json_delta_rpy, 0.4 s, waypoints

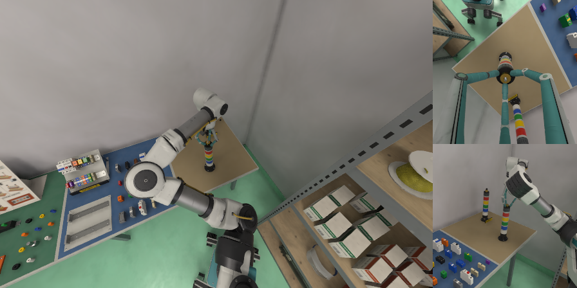R 312 -544 295, -1 1 -100, 91 -42 -1, 30, tips 0 -22 199, 19 10 198, -18 11 199. Base. Head -74 53. Camera 130 -78 948, 17 -58 -80, -96 -28 0

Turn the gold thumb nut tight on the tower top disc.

{"arm": {"position": {"x": 0.8, "y": -0.3, "z": 0.6}, "rotation": {"roll": -0.4, "pitch": 0.0, "yaw": 12.9}, "grip": 0.18, "thumb": {"thumb_x": 0.0, "thumb_y": 0.6, "thumb_z": 0.0}, "index": {"index_x": 0.6, "index_y": 0.5, "index_z": 0.5}, "middle": {"middle_x": -1.1, "middle_y": 0.7, "middle_z": 0.1}}, "base": {"forward": 0.1, "left": -0.1, "turn_left": 0.0}}
